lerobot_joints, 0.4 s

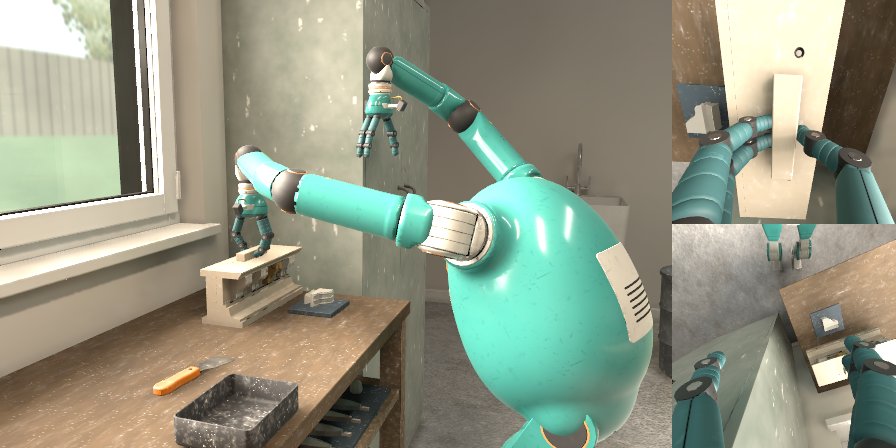R joints 154 47 -79 70 127 -115 -24, 437 -55 398, 0 0 -100, 0 100 0, 126, tips 0 -75 146, 12 74 147, -12 74 147. L joints 119 52 -75 56 -83 101 49, 641 223 148, -1 0 -100, 95 30 -1, 20, tips 0 19 145, 12 -18 146, -12 -18 146. Torso joints 402. Base. Camera -485 1278 448, 62 -77 -15, -78 -63 0
{"right_j1.pos": 154.2, "right_j2.pos": 47.4, "right_j3.pos": -78.5, "right_j4.pos": 70.3, "right_j5.pos": 127.3, "right_j6.pos": -115.4, "right_j7.pos": -23.8, "right_grip.pos": 100, "right_thumb_x.pos": 0.0, "right_thumb_y.pos": -74.9, "right_thumb_z.pos": 145.6, "right_index_x.pos": 11.5, "right_index_y.pos": 73.6, "right_index_z.pos": 146.7, "right_middle_x.pos": -11.5, "right_middle_y.pos": 73.6, "right_middle_z.pos": 146.7, "left_j1.pos": 118.7, "left_j2.pos": 52.3, "left_j3.pos": -74.7, "left_j4.pos": 56.1, "left_j5.pos": -82.5, "left_j6.pos": 100.6, "left_j7.pos": 48.6, "left_grip.pos": 16, "left_thumb_x.pos": 0.0, "left_thumb_y.pos": 19.0, "left_thumb_z.pos": 145.3, "left_index_x.pos": 11.5, "left_index_y.pos": -17.9, "left_index_z.pos": 146.2, "left_middle_x.pos": -11.5, "left_middle_y.pos": -17.9, "left_middle_z.pos": 146.2, "t1.pos": 402.2, "forward.pos": 0.0, "left.pos": 0.0, "turn_left.pos": 0.0}

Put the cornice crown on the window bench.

{"right_j1.pos": 154.2, "right_j2.pos": 47.6, "right_j3.pos": -78.5, "right_j4.pos": 70.6, "right_j5.pos": 127.4, "right_j6.pos": -115.3, "right_j7.pos": -23.6, "right_grip.pos": 100, "right_thumb_x.pos": 0.0, "right_thumb_y.pos": -74.9, "right_thumb_z.pos": 145.6, "right_index_x.pos": 11.5, "right_index_y.pos": 73.6, "right_index_z.pos": 146.8, "right_middle_x.pos": -11.5, "right_middle_y.pos": 73.6, "right_middle_z.pos": 146.8, "left_j1.pos": 120.4, "left_j2.pos": 52.8, "left_j3.pos": -74.2, "left_j4.pos": 56.1, "left_j5.pos": -82.1, "left_j6.pos": 102.5, "left_j7.pos": 48.7, "left_grip.pos": 4, "left_thumb_x.pos": 0.0, "left_thumb_y.pos": -14.5, "left_thumb_z.pos": 125.8, "left_index_x.pos": 11.5, "left_index_y.pos": 9.1, "left_index_z.pos": 134.2, "left_middle_x.pos": -11.5, "left_middle_y.pos": 9.1, "left_middle_z.pos": 134.2, "t1.pos": 402.3, "forward.pos": -0.1, "left.pos": -0.1, "turn_left.pos": 0.0}
